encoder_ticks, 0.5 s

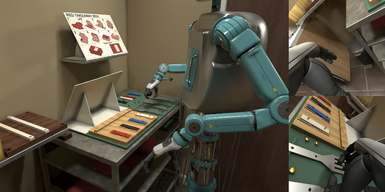R joints -28 32 16 113 60 -58 -44, 288 -351 945, 3 0 -100, 81 58 3, 19, tips 17 23 107, 17 71 107, 7 43 74. L joints -34 29 2 118 15 -44 17, 270 331 904, 0 0 -100, -100 0 0, 96, tips 15 12 123, 21 -106 124, 4 -106 125. Torso joints 500. Base. Camera 347 1008 1432, -1 -95 -32, -100 1 0
1725,2412,2231,3337,2735,1393,1547,19,17,23,107,17,71,107,7,43,74,1657,2383,2071,3393,2217,1543,2242,96,15,12,123,21,-106,124,4,-106,125,500,0,0,2048

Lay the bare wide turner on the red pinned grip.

1710,2527,2254,3164,2999,1325,1179,19,17,23,107,17,71,107,7,43,74,1657,2382,2071,3394,2216,1542,2242,96,15,12,123,21,-106,124,4,-106,125,500,0,0,2048
